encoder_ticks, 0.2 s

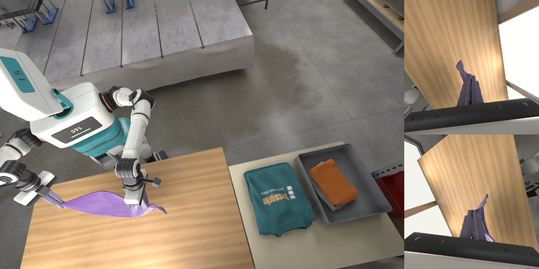R joints 117 37 -84 109 -80 104 -153, 443 -165 353, 28 -11 -95, -66 70 -27, 3. L joints 123 25 -117 58 -52 79 91, 623 170 351, 21 -24 -95, 86 -42 29, 3. Torso joints 379. Base. Camera 876 414 1154, -46 12 -88, 46 88 -12
3377,2474,1088,3283,1135,3236,305,3,3446,2327,716,2705,1452,2948,3078,3,379,0,0,2048

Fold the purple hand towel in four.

3399,2465,1042,3285,1139,3226,251,2,3430,2311,719,2684,1447,2938,3052,0,380,0,0,2048
